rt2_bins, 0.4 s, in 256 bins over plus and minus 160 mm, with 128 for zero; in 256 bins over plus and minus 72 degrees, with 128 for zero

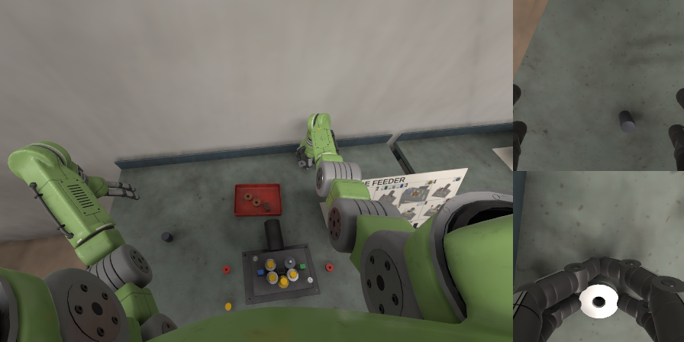R 618 -322 19, 0 0 -100, -96 -29 0, 0, tips 18 -4 146, 18 7 146, -18 23 147, -18 -24 146. L 419 423 205, 0 0 -100, 49 -87 0, 126, tips 18 74 147, 18 -74 147, -18 -74 147, -18 74 147. Base. Head -8 58. Camera 103 -10 825, 52 -7 -85, -14 -99 0

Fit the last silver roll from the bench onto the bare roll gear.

0 129 129 130 128 128 128 255 128 130 127 128 126 127 128 126 127 128 131 127 128 128 128 128 128 128 0 128 128 128 128 128 128 128 128 128 128 128 128 128 128 128 128 128
